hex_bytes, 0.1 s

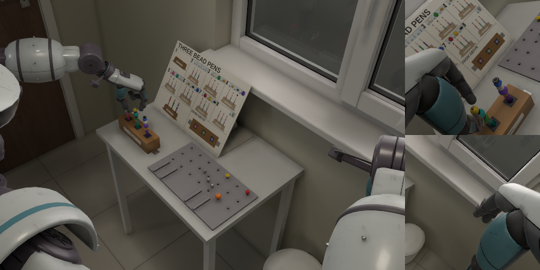R 345 648 507, -1 100 -1, 64 1 77, 119, tips 21 -14 152, 30 130 154, 6 130 155. L -250 952 1208, 4 100 1, -97 4 -24, 10, tips 22 -37 153, 23 -79 155, 9 -54 86. Base. Camera 1823, 0 67 74, 100 0 0

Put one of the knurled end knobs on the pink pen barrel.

800800800800800800000800800800800800800800800800800800800800800800EAB800800800800800800800800800800800800
